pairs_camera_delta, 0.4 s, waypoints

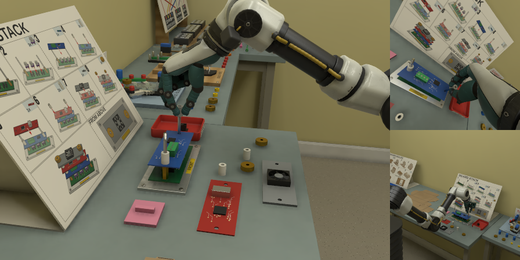R -28 -43 786, -8 89 45, -98 -14 11, 3, tips 15 37 124, 24 53 125, 6 58 125, -10 43 56, -22 41 51. Base. Camera 372, 3 -92 -40

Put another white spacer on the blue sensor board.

position x=+0 y=+18 z=+7 grip=-3 thumb thumb_x=-1 thumb_y=+11 thumb_z=-3 index index_x=-1 index_y=-3 index_z=-1 middle middle_x=+0 middle_y=-10 middle_z=-5 ring ring_x=+0 ring_y=+0 ring_z=+0 little little_x=+0 little_y=+0 little_z=+0 | base forward=+0 left=+0 turn_left=+0.0
